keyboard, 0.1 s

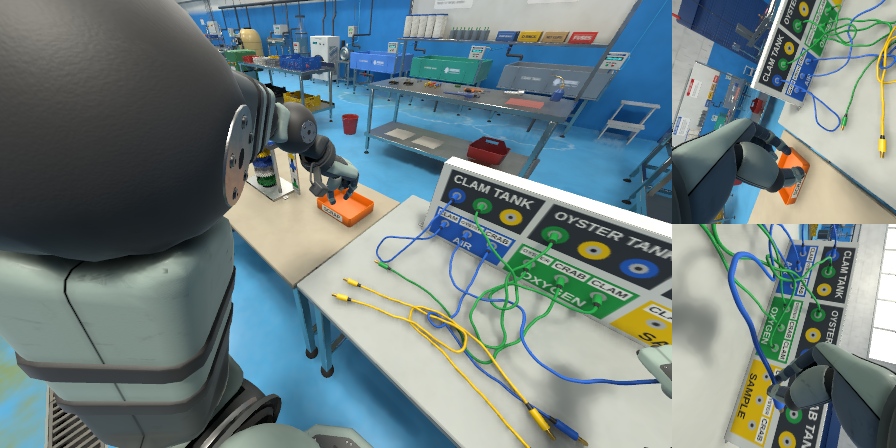R 522 416 100, 73 68 1, 4 -6 100, 0, tips 13 31 104, 14 46 106, 5 38 53, -8 36 46. L 8 289 414, -10 98 18, -86 1 -51, 11, tips 12 -23 105, 13 -56 105, 5 -36 62, -8 -34 55. Base. Head 35 41. Camera 1369, 0 66 75, 100 0 0

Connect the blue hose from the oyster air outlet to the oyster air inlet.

R> d7 r3 w16 q6 l1
